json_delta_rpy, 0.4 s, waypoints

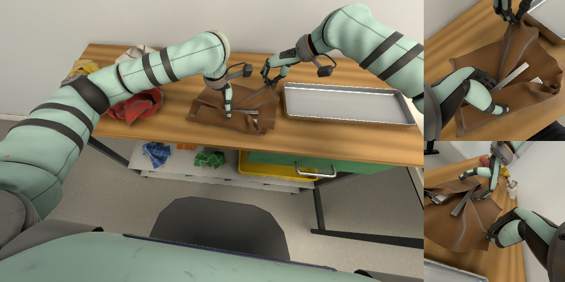R 561 -110 917, 0 3 -100, 20 98 3, 0, tips 13 35 102, 17 46 104, 3 45 103. L 461 7 883, -51 -27 -82, -85 -1 53, 50, tips 12 -8 105, 18 -70 105, 3 -71 105. Base. Head 8 55. Camera 147 9 1312, 42 8 -90, 14 -99 -2

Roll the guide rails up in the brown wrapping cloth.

{"right": {"position": {"x": 0.0, "y": 0.0, "z": 0.1}, "thumb": {"thumb_x": 1.3, "thumb_y": 6.5, "thumb_z": -2.2}, "index": {"index_x": 0.3, "index_y": -5.3, "index_z": -2.3}, "middle": {"middle_x": 0.1, "middle_y": -0.2, "middle_z": -0.1}}, "left": {"position": {"x": -11.2, "y": -0.8, "z": 0.0}, "rotation": {"roll": 0.0, "pitch": 0.1, "yaw": -0.1}, "grip": 0.60, "thumb": {"thumb_x": 0.1, "thumb_y": 0.0, "thumb_z": 0.0}, "index": {"index_x": 0.0, "index_y": -0.4, "index_z": 0.0}, "middle": {"middle_x": 1.0, "middle_y": 2.1, "middle_z": 0.0}}, "base": {"forward": -0.1, "left": 0.1, "turn_left": 0.0}, "head": {"pan": 0.2, "tilt": 0.0}}
